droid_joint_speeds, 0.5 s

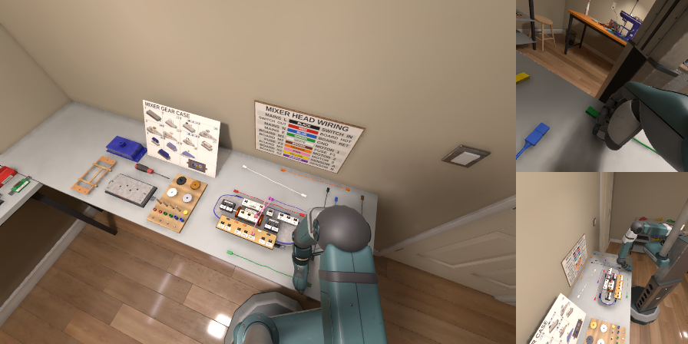R joints -80 73 100 46 -156, 138 275 -5, 22 -13 -97, -49 -87 0, 0, tips 18 40 106, 19 51 107, 7 43 69. Torso joints 813. Base. Head 82 58. Camera -50 241 931, 7 52 -85, 99 -14 0

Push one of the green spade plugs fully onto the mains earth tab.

[0.00, -0.11, 0.09, 0.03, 0.00, 1.00, -0.001, -0.006, 0.007, -0.001, 0.003, 0.008, 0.000, 0.000, -0.009, 0.000, 0.000, 0.000, 0.000, 0.00, 0.00]
